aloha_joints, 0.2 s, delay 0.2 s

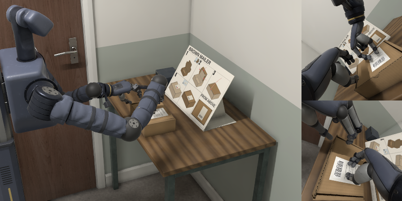R joints 63 18 -60 76 76 -69 -27, 593 12 96, 0 0 -100, 28 96 0, 22, tips 15 29 124, 24 65 125, 7 66 126, -10 40 66, -21 39 60. L joints 22 16 -51 125 -35 -85 40, 520 74 139, 60 20 -78, -80 10 -59, 40, tips 14 -19 124, 23 -74 125, 7 -74 125, -10 -40 66, -21 -39 60. Torso joints 650. Base. Camera -78 -1608 1140, 33 81 -49, 93 -38 0
[0.387, 0.282, -0.892, 2.188, -0.609, -1.479, 0.704, 0.41, 0.014, -0.019, 0.124, 0.023, -0.074, 0.125, 0.007, -0.074, 0.125, -0.010, -0.040, 0.066, -0.021, -0.039, 0.060, 1.104, 0.307, -1.048, 1.324, 1.318, -1.199, -0.471, 0.22, 0.015, 0.029, 0.124, 0.024, 0.065, 0.125, 0.007, 0.066, 0.126, -0.010, 0.040, 0.066, -0.021, 0.039, 0.060, 0.650, 0.000, 0.000, 0.000]

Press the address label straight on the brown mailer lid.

[0.404, 0.260, -0.810, 2.243, -0.535, -1.611, 0.636, 0.42, 0.014, -0.019, 0.124, 0.023, -0.074, 0.125, 0.007, -0.074, 0.125, -0.010, -0.040, 0.066, -0.021, -0.039, 0.059, 1.047, 0.366, -1.061, 1.493, 1.269, -1.192, -0.365, 0.22, 0.015, 0.029, 0.124, 0.024, 0.064, 0.125, 0.006, 0.064, 0.125, -0.010, 0.040, 0.066, -0.021, 0.039, 0.060, 0.650, 0.000, 0.000, 0.000]
